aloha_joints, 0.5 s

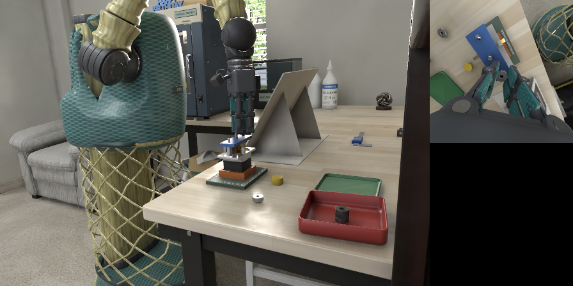R joints 153 -14 -10 130 -144 30 -76, 561 -238 895, 0 0 -100, -65 76 0, 20. Torso joints 545. Camera 902 -1020 1054, -47 85 -23, 88 47 -6
[2.671, -0.249, -0.181, 2.265, -2.512, 0.521, -1.325, 0.18, 0.545]

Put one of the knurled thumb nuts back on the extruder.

[2.667, -0.252, -0.183, 2.263, -2.502, 0.522, -0.429, 0.09, 0.544]
